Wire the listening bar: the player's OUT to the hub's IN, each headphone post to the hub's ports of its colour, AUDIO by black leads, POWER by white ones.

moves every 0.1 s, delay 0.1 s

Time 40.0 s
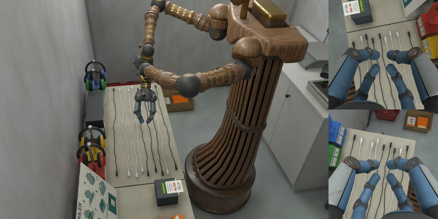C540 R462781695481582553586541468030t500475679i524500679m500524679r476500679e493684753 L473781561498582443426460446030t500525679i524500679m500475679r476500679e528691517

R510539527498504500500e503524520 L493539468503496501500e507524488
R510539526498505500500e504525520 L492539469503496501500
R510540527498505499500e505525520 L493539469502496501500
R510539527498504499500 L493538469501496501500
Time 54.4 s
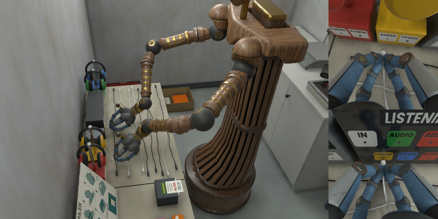C540 R414837611420559488531557576004t500489678i509500677m502513679r487498679e484742708 L431836541433572482432451554008t500513679i513500679m501486680r486501680e545724500

R499498501 Lm496506497
R498497501t500505497i492499495m498490494r510502494 Lm496507497r506496497
R498497501i491499495m498489494r511502494 Lm496507496r507496496
R498498501t500506497i490499494m498487493r512502493 Lm495508496
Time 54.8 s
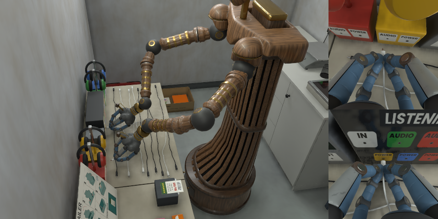C540 R414837611420559488531557576004t500489677i509501677m502513678r487498679e484742708 L431835541433572482432451554008t500513679i513500679m501486680r486501680e545724500

R498499501t500508496i488499493m498485492r514502492 Lr508496496
Rt500508495i487500492m499484491r515502491 Lm495508496r508495496
R498499501 Lm495509495
Lr509495495
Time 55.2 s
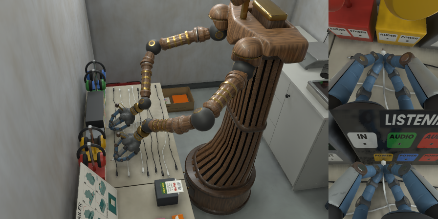C540 R414837611420559488531557576004t500489678i509501677m501513679r487498678e484742708 L431836541433572482432451554007t500513679i513500679m501486680r486501680e545724500

Lm494509495
Lm494510495r510495495
Lr510494495
R499498501 Lm494510494r510494494
R498497501 Lm493511494
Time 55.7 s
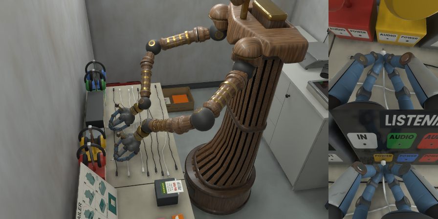C540 R413837610420559488531557576004t500489677i509501677m501513679r487498678e484742708 L431836541433572482432451554007t500513679i513500679m501486680r486501680e545724500

R496497501 Lr511494494
R495498501 Lm493511494r511493494
R494499501
R492499501t500508496 Lr512493494
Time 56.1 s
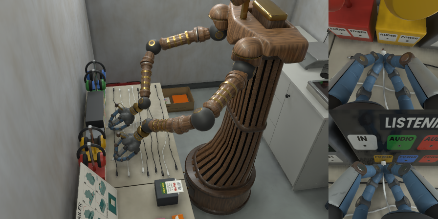C540 R413837610420559488531557576004t500489677i509501677m501513679r487498678e484742708 L432835541433572482432451554007t500513679i513500679m501487680r486501680e545724500

R491498501 Lm493512493r512493493
R491498501 Lm492512493r513493493
R491498501 Lr513492493
R491498501m499484491 Lm492513493
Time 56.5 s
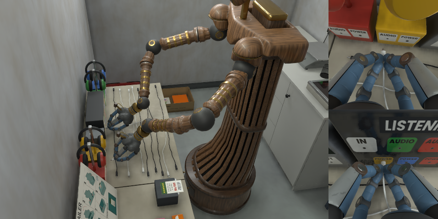C540 R411837610421560488531557576004t500490678i509501677m501514679r487498678e484741707 L432835541433572482432451554007t500513679i513500679m501487680r487501680e545724500

Rt500506496i490499494m499486492r512502493
R491498501499501502500t500502499i495499498m499491496r507502497 Lr513492492
Lm491514492r514492492
hold
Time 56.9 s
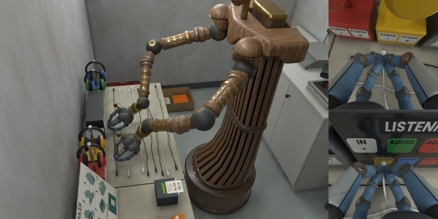C540 R411837610421560488531557576005t500490677i509501677m501514679r487499678e484742707 L432835541433572482432451554007t500513679i513500679m501487680r487501680e545724500

Rt500503498i494499497r508501496 Lr514491492
R493499501t500502499i496499498m500492496r507501497
R496499502t500495500i504499499m500499498r500501499 Lm491514491r515491491
R498499502t500489501i512499501m499507499r492501500 Lm490515491
R500500502500500501500t500487501i515499501m499510500r489501500
